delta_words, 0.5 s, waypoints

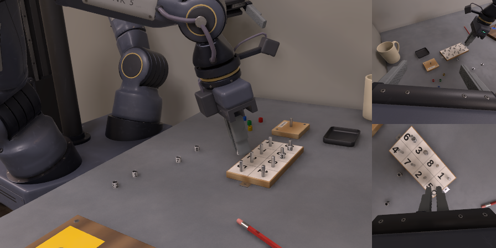R 75 259 598, 24 97 9, 30 1 -95, 9. L 119 103 920, 41 47 -78, -91 10 -41, 110. Camera 318, -2 34 94, 100 6 0

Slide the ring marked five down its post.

R right 1 down 5 near 4 cw 1 close 3 L right 0 tipaway 0
